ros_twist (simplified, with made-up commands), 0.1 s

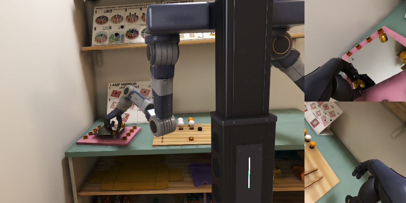R 416 -311 254, 14 4 -99, 96 26 14, 50, tips 15 14 124, 24 79 126, 6 79 125, -10 41 66, -22 39 60. L 441 451 58, 0 1 -100, -22 -97 -1, 17, tips 16 -31 124, 23 -64 125, 6 -63 125, -10 -40 65, -21 -39 58. Base. Camera -800 316 460, 98 -6 -20, -8 -100 -6

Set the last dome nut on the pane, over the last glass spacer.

right_twist: {linear: {x: 0.004, y: 0.001, z: -0.001}, angular: {x: 0.00, y: 0.00, z: 0.00}}
right_gripper: {position: 0.050}
right_thumb: {thumb_x: 0.000, thumb_y: 0.000, thumb_z: 0.000}
right_index: {index_x: 0.000, index_y: 0.000, index_z: 0.000}
right_middle: {middle_x: 0.000, middle_y: 0.000, middle_z: 0.000}
right_ring: {ring_x: 0.000, ring_y: 0.000, ring_z: 0.000}
right_little: {little_x: 0.000, little_y: 0.000, little_z: 0.000}
left_twist: {linear: {x: -0.006, y: 0.004, z: -0.003}, angular: {x: 0.03, y: 0.02, z: -2.03}}
left_gripper: {position: 0.001}
left_thumb: {thumb_x: 0.000, thumb_y: 0.000, thumb_z: 0.000}
left_index: {index_x: 0.000, index_y: 0.000, index_z: 0.000}
left_middle: {middle_x: 0.000, middle_y: 0.000, middle_z: 0.000}
left_ring: {ring_x: 0.000, ring_y: -0.001, ring_z: -0.016}
left_little: {little_x: 0.000, little_y: -0.016, little_z: -0.011}
cmd_vel: {linear: {x: 0.000, y: 0.000}, angular: {z: 0.00}}
